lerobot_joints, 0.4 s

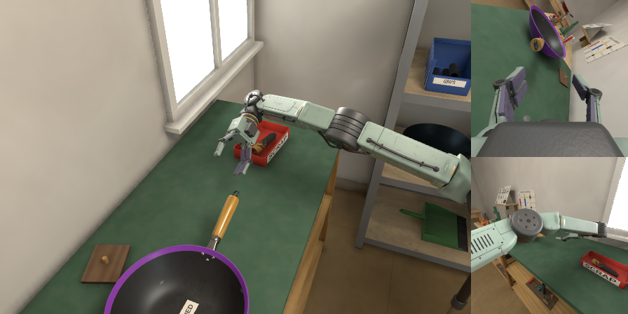R joints 3 106 137 43 106 114 11, 893 31 153, 0 96 -29, 60 23 77, 84. Torso joints 602. Base. Camera 514 802 845, 33 -71 -62, -92 -39 -4
{"j1.pos": 2.5, "j2.pos": 106.3, "j3.pos": 136.6, "j4.pos": 42.7, "j5.pos": 106.4, "j6.pos": 113.6, "j7.pos": 10.6, "grip.pos": 70, "t1.pos": 602.1, "forward.pos": 0.0, "left.pos": 0.0, "turn_left.pos": 0.0}

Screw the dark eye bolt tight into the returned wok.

{"done": true}
